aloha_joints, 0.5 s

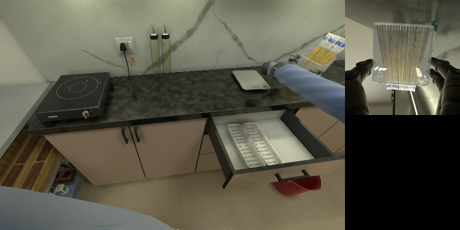R joints 82 7 -97 46 -8 -83 20, 1236 -153 941, 72 -69 -5, 69 73 2, 129, tips 0 -79 177, 15 72 178, -15 73 178. Torso joints 545. Base. Camera 126 43 1362, 58 39 -71, 55 -83 0
[1.439, 0.123, -1.695, 0.810, -0.146, -1.446, 0.355, 0.85, 0.000, -0.079, 0.177, 0.015, 0.072, 0.178, -0.015, 0.073, 0.178, 0.545, 0.000, 0.000, 0.000]

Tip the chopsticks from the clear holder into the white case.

[1.583, 0.392, -1.956, 1.317, -0.006, -1.344, 0.453, 0.75, 0.000, -0.053, 0.180, 0.015, 0.053, 0.179, -0.015, 0.053, 0.180, 0.545, 0.000, 0.000, 0.000]
